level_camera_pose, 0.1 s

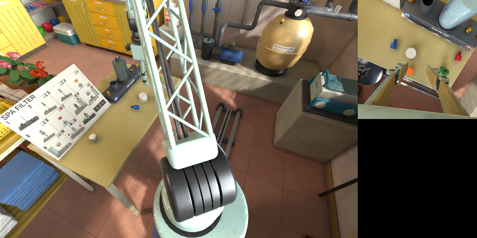R -198 672 865, -1 100 1, 11 -1 99, 66. Base. Camera 1623, 0 78 63, 100 0 0
R450668466499600501511499599066 B500500500

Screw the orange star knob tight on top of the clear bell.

R461678460500600500494500600066
